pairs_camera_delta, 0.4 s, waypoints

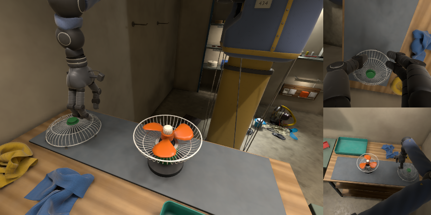R -285 9 599, -2 85 52, -20 51 -84, 50, tips 0 -37 176, 15 36 178, -15 36 178. Base. Camera 490, 4 -86 -51

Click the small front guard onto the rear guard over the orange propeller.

position x=-130 y=+4 z=+59 rotation rx=+0.3 ry=-4.1 rz=-2.0 grip=+1 thumb thumb_x=+0 thumb_y=+0 thumb_z=+0 index index_x=+0 index_y=+0 index_z=+0 middle middle_x=+0 middle_y=+0 middle_z=+0
